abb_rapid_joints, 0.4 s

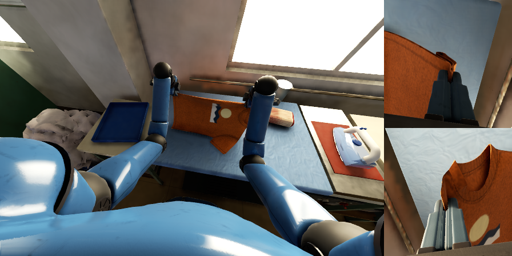R joints -3 35 105 -4 -112 -85, 655 -198 1048, 46 -3 -88, -88 7 -47, 4. L joints 1 39 97 3 -108 -94, 686 218 1040, 45 -4 -89, 89 -7 45, 4. Torso joints 637. Base. Head 10 55. Camera 101 13 1552, 56 10 -82, 18 -98 0
T_ROB_R: MoveAbsJ [-3.0,35.3,104.7,-3.5,-112.4,-84.9], vmax, fine, tool0;
T_ROB_R: g_MoveTo 3.9;
T_ROB_L: MoveAbsJ [1.2,38.7,96.5,3.0,-108.5,-94.0], vmax, fine, tool0;
T_ROB_L: g_MoveTo 4.2;
Set_torso [636.6];
Set_base [0.0,0.0,0.0];
Set_head [10.1,55.0];

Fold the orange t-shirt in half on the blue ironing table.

T_ROB_R: MoveAbsJ [-2.8,36.6,109.7,-3.7,-110.6,-86.3], vmax, fine, tool0;
T_ROB_R: g_MoveTo 0.0;
T_ROB_L: MoveAbsJ [1.3,39.2,102.7,3.1,-107.4,-92.9], vmax, fine, tool0;
T_ROB_L: g_MoveTo 6.0;
Set_base [0.0,0.1,0.0];
